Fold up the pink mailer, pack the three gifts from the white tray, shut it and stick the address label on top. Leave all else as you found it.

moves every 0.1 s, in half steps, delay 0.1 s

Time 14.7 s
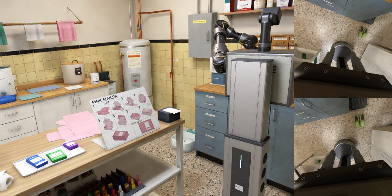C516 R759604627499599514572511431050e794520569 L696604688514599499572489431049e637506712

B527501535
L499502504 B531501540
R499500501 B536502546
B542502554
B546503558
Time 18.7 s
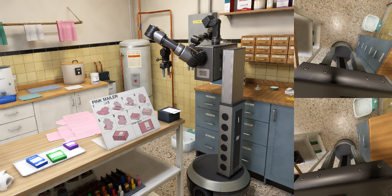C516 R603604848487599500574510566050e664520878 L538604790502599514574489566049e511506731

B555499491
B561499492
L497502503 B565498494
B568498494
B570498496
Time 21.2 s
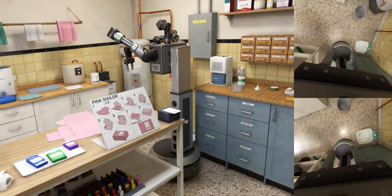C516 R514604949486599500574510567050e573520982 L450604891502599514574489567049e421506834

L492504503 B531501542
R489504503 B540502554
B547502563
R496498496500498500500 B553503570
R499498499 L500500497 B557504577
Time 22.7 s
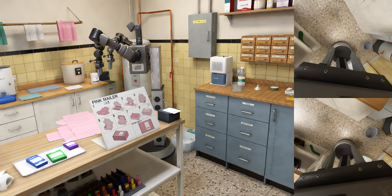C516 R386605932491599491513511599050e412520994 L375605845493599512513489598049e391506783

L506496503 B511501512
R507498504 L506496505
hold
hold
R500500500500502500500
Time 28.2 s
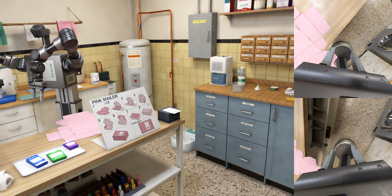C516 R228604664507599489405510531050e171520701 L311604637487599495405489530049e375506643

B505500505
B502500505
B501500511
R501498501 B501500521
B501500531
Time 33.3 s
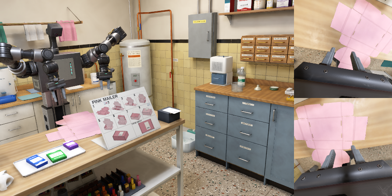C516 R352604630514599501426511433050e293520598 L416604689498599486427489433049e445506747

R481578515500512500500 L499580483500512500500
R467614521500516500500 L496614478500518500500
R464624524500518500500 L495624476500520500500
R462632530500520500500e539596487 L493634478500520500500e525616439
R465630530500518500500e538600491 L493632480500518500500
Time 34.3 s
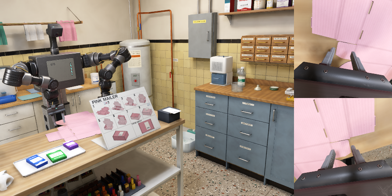C516 R341650638513599498414510449050e304556593 L415650682495599488415490449049e452546728

hold
L499500501
hold
R501500499
R501500496
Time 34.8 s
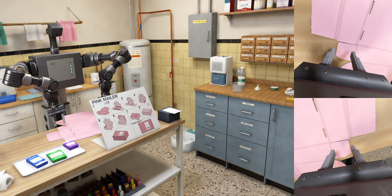C516 R341650639513599498415510449050e304556593 L415651682496599487415490449049e453547728

hold
hold
hold
R497524500 L499524499
R496548502 L499548499
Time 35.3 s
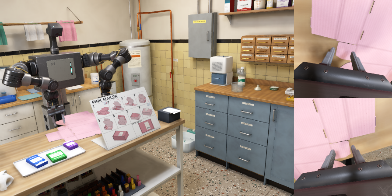C516 R342650638513599498415510449050e303556593 L415651682496599487415490449049e453547728

R496554502 L499552499
R499538499 L500536497
R500518500 L500518500
hold
hold
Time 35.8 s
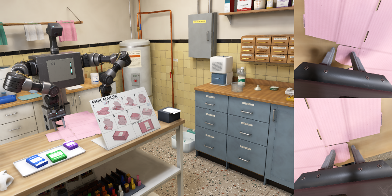C516 R341658638513599497415510449050e303563593 L415658682496599487415490449049e452553726

R509508505 L490508496
R516502512 L481502491
R516502512 L481502491
R515502508 L490502496
R508502500501496496500 L487500505497496506500
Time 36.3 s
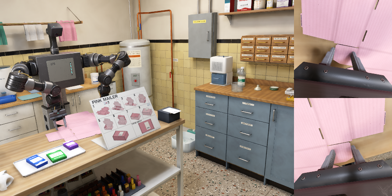C516 R343658639512599497415508449051e306563594 L413658681497599488414492449050e451553724

R513502498501492496500 L482500514499492504500
R517502494501486496500 L480502522497486503500
R521502492501484496500 L480502525497484503500
R524502492501482496500 L479502527499482504500
R524502492501482496500 L479502527499482504500e502500504
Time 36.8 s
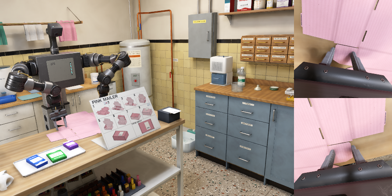C516 R344658638511599498419508442052e305563594 L411658686498599487420491441050e452554726

R525502493501482496500e493498493 L480502525499484504500
R524502495501486493500e494496497 L480502522499486504500
R520502499503490494500e496498499 L484502512
R517500502e497502500 L490500499
R514488505 L490488493
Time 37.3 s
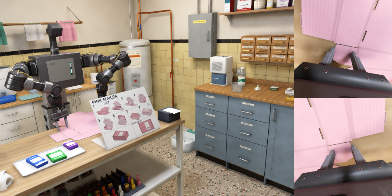C516 R346658637511599500425508434052e305562594 L408658691499599487426490433050e452554725

R515474508 L490474493
R515464511 L487464491
R516460515 L482460487
R521460519 L479460481497500503500
R524462522 L476462478
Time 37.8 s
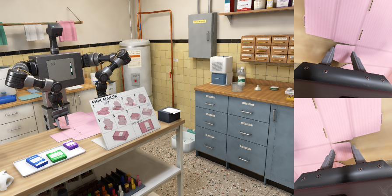C516 R348652637512599499426508433052e307556594 L407651690499599488426491433051e451547724

R528466526 L473466476
R531472528 L469472472
R541484535507500493500 L464486462493500507500
R549498539509500490500 L458498454491500510500
R553510540516500482500 L455512451484500518500
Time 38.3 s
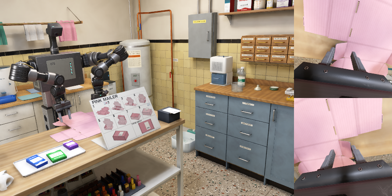C516 R354643642512599499426509433053e314550597 L401643686499599488426491433052e446541719

R553524540523500475500 L455526451479500527500
R545540533530500470500 L461540457473500535500
R508508488500500503500 L511508491503500500500
R493510475492500512503 L529510507511500491500
hold
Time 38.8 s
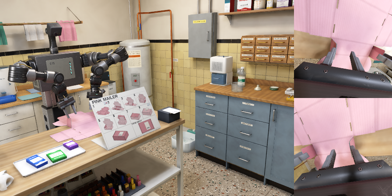C516 R360639648521598507428520434050e312551596 L395639680490597480427479435049e448543721

hold
hold
hold
R495504493 L507504504
R485500487 L515500513499498499500
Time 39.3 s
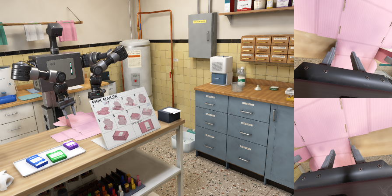C516 R360640646518598504427516433051e314550597 L397640680493598482427483434049e447541720

R468500473500500500500 L530500530500498497500
R457498464 L539500541501498496500e523492540
R465498473 L530500533e519492533
hold
L503502503
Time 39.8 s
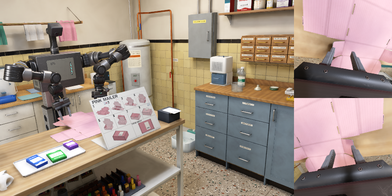C516 R353639640518598504427516433051e304550593 L404640686495598483427485433049e451540727

R501502499
hold
L499500501
hold
R497500503
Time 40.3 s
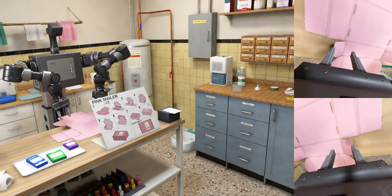C516 R353640639518598504427516433051e304550593 L404640686495598483427485433049e451540727

hold
R499502501
hold
hold
R500500500
R494506495497500503500 L506506505503500500500
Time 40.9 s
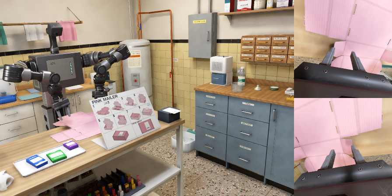C516 R352640640518598504427516433051e304550593 L404640687495598483427485433049e451540727

R487516485495500509500 L513516515507500495500
R482534484493500510500 L516534518508500494500
R490550491 L510550509
R500550500e516536503 L500550500
R513532512e524520509 L488534489
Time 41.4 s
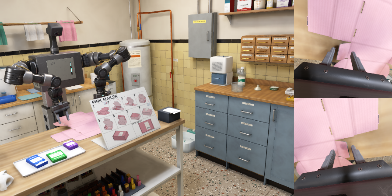C516 R350647637513599501427510433051e305554594 L406647689498599487427490433049e451544726

R522508520 L479508481
R525490526 L472490477
R528480526 L470480473
R531480528 L469480472
R532486527505500494500 L470484470495500506500
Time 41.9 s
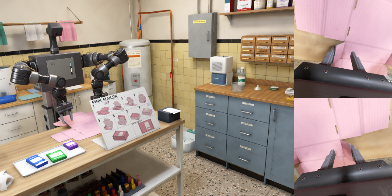C516 R355647642513599501427510433051e313555597 L401647684498599487427490433049e448546719

R537490528516500482500 L470490467484500518500
R535498527524500473500 L472498469476500527500e538532553
R531502525528500472500 L472502472475500531500
R525508523528500472500 L473508476473500532500
R522512520531500469500 L476512478472500534500
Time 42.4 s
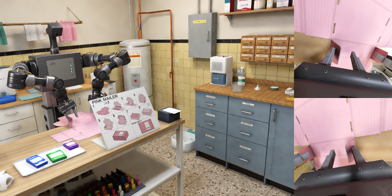C516 R364646650531593518431536437051e304563593 L393646676479593470431464437049e453554728

R518516516528498469500 L482516484472500531500
R513516512523500475500 L488516489477500525500
R509516508515500484500 L491516492485500516500
R506516505508500491500 L494514492
R504512504 L496512496497500503500
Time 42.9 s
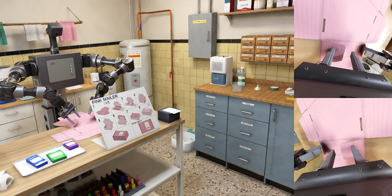C516 R367650652547582533439557444051e289576591 L390650673463582456440443444049e458568742

L497508497
hold
L500500500
hold
hold
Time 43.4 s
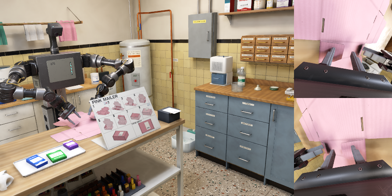C516 R368650653547582533440557445051e289577591 L389651673462582456440442444049e458569742

hold
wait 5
R490462491e493462493 L510460509
R482424475497500503500 L528424517501500496500
R482414440481502512500 L563414514510498480500
R488436406463504526500 L596436504521496462500e487374469
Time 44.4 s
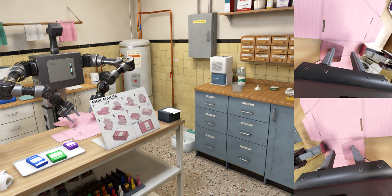C516 R365642649546583532439556444051e287566589 L393642675464583457439444444049e460558745

R504462371448506536500 L627462485531496445500
R517486353442506540500 L644486472534494439500
R534516358452506529500e588450528 L638516455524494449500
R548538373465506514500 L623538442511494464500
R558556385477504501500 L610556432500496479500
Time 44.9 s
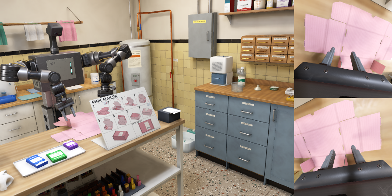C516 R369637618524597495427514433051e304549594 L423637669503597475427485434049e452541729

R561564394484502494500 L601564430494498486500
R555574407488502492500 L586574435492498490500e493560475
R545576427493502493500 L567576447492500490500e490556475
R526564459496500496500 L538564470494500495500
R510546483 L516546488
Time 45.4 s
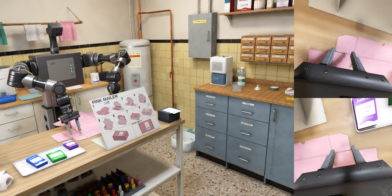C516 R381652598526595485426510433051e309559595 L443652655512595472427490433049e451552723

R500524500 L503526500
hold
hold
R500504500
hold
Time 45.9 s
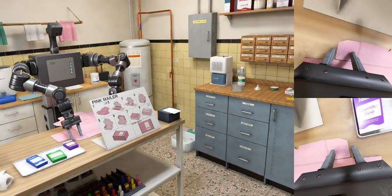C516 R382658595527595484427510433051e310563596 L445658653513595470427489433049e450556722

R506504505 L494504497
R515502513 L487504488
R519494517 L481496483
R518482513 L484482485
R513468509 L487468488499500501500
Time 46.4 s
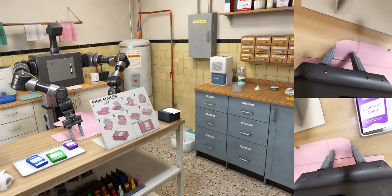C516 R384657597526595483426508433053e312563597 L444657652514595472427491432051e449556720

R513460512501500496497 L484460488
R516460518 L479460484
R521462522 L475462480
R527464524e519472509 L473466476
R530470527 L470470473
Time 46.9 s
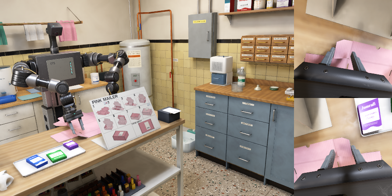C516 R386647599527595482426508433051e314556597 L442647650515595472427492432051e448549719

R533480535506498497500 L462480471495502506500
R536496546510498492500 L450496468493502510500e489500485
R532508545511498491500 L452510473492500512500
R522522536 L461522483
R510532522
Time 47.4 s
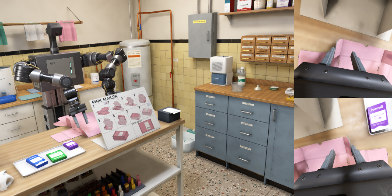C516 R392640605530594483427511433051e318553599 L435640645515594468427488432050e445546716

L483536495
hold
R505536510 L487536496501502511500
R499532507 L493534502
R493530499511500499500 L502530510
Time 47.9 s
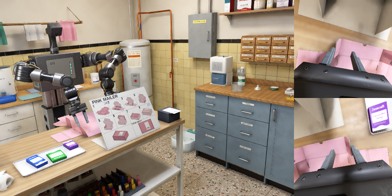C516 R392640605530594482427511433051e318553599 L435640645515594468427489433050e445546716

R478530483513500501500 L519530520503500511500
R467532468513502504500 L533532530505502513500
R466540466 L536542532503500511500
R472544472 L530544527
R479530484504500498500 L518530519
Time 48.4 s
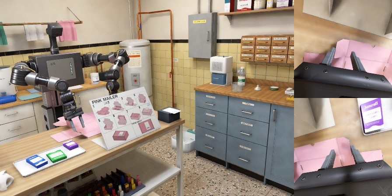C516 R386647599528595487426512433050e312556596 L441647650510595471427487433049e449549721

hold
R497500497 L501502501500500500500
hold
L500502500
hold
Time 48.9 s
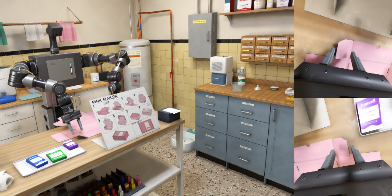C516 R384649598528595489426514434050e309558595 L443649652509595471427486433049e451551723

R500502500
R499508499494500500500 L504508501500500494500
R498516496490500499500 L509516502500500492500
R501524499 L504524498500500492500
R506526503496500499500 L498526496
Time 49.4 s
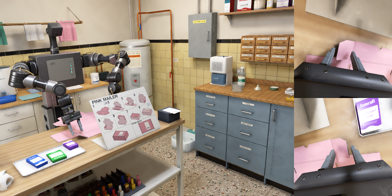C516 R384651597528595485427511433050e310559595 L444651652512595471427489433049e450552723

R510518509 L490518491
R513506512 L487504488
R518486516 L482486484
R519472517 L481474483e488478484
R525466523 L475466477
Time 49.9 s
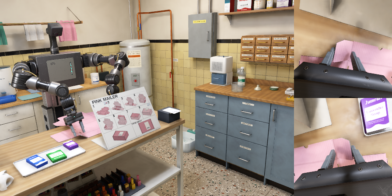C516 R387651600529594484427511433050e313560597 L441651649514595471427490433049e448553719

R527470524 L472470474
R530476527 L470474473
R531480531501500499500 L468480473497500503500
R529486537512500490500 L463488475489500515500
R526494540523498478500e465518482 L459494479480500525500
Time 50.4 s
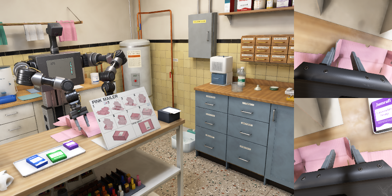C516 R394645607531594486427514433050e319557600 L433645642511594468427486433049e445550715

R522504536530498473500e448530474 L462504482476500532500
R524508527531498472500 L469506477475502534500
R522510520534498471500 L476512478473502535500
R521512516534498469500 L482512481472502537500
R515514513530498473500 L485514487476502532500e522552550
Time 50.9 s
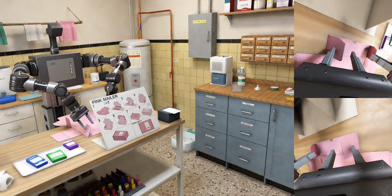C516 R399647613550586508434544439050e309565595 L426647638487586451434456439049e451558724

R510514509523498480500 L490514491481504524500e513540533
R507514507514498488500 L491514492489502515500
R506514505 L494514495
R504510504 L494510497
hold
